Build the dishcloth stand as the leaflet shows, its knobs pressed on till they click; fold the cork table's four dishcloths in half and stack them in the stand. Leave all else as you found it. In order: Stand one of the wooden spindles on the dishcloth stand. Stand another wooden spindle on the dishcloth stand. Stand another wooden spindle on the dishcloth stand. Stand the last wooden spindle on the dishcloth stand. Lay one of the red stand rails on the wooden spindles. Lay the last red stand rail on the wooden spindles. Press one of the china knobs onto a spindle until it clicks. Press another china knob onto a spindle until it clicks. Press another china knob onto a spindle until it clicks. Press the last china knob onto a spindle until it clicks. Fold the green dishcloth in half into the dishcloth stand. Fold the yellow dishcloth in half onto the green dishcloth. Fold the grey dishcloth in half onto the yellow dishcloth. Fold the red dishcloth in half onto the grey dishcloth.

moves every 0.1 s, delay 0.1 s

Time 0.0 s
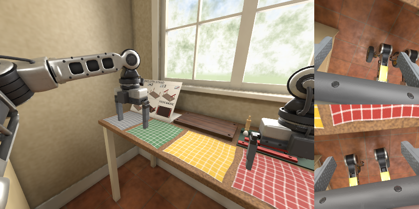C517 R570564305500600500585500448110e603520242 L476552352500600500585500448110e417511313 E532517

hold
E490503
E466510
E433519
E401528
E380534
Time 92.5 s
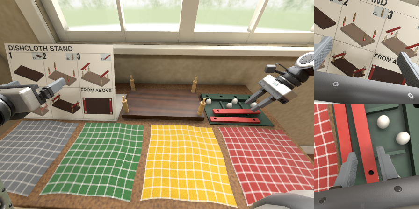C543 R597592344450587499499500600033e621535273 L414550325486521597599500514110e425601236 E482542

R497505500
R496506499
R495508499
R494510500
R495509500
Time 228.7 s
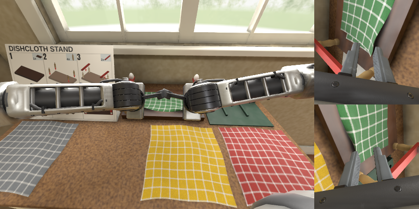C543 R526583338503573569503431573024e596534306 L483583340503573568497569427024e413533279 E482542

R499480486497500500500e500487500 L499480487497500500500
R500484489497500500500 L499483489497500500500e498487498
R500488492 L499487491e498488498
R500491494499500500500 L500491494498500500500
R499495497499500500500 L500496497
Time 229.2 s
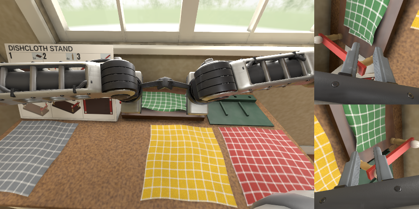C543 R526573332503576565503435576024e596529306 L482574334503576565497565424024e412527278 E482542

hold
hold
hold
R497501502498500500500 L499500499
R494502504496500500500 L498500497
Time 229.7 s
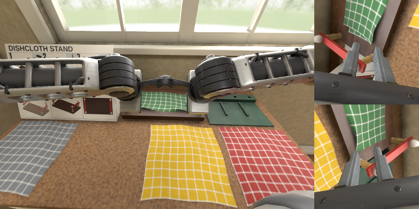C543 R526572332503577563503437577024e596528306 L482573333503577564497564423024e411526278 E482542

R491503506495500500500 L496500496
R489504508493500500500 L494499494499500500500
R485505510491500501500 L492499492
R482505511489500501500 L491499491499500500500
R481505512488500500500 L491499491
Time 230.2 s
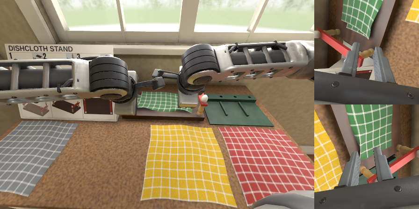C543 R518575337502586551504449586024e589528310 L479572329503578563497563422024e407526276 E482542

R481505512489500501500 L491499491498500500500
R481505512489500501500 L491499490
R482505512489500501500 L492498490499500501500
R481505512489500501500 L491499491499500501500
R481505512489500501500 L491499491498500500500
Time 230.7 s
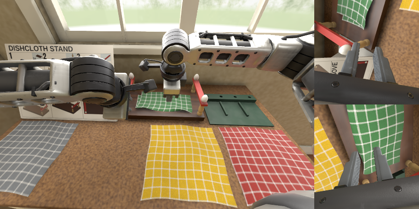C543 R508577343501595531504469595024e578528316 L474571324502579561496561421024e403525273 E482542

R481507513489500500500 L491499490
R481510515489500500500 L491499490499500500500
R481514516489500501500 L491499491499500500500
R481517517490500501500 L491498491498500500500
R481518517491500501500 L491498491
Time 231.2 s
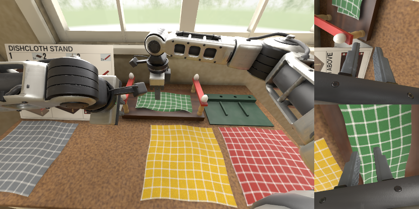C543 R497584352501600509504491599024e564532320 L469571318503581559497559419024e397525268 E482542

R482518516492500500500 L491499491499500500500
R488519511494500500500 L492500491499500500500
R495519505e490505501 L494499493499500500500
R499516502 L496499495
R500512501 L497500497499500500500e498496497
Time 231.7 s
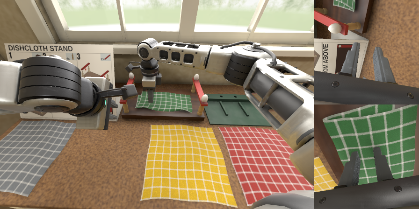C543 R492593356501600500504500600024e554536321 L465570314503582558497558418024e393524265 E482542

R500509500 L498500498
R501506500
R500504500 L500500500
R500503500
R500503500
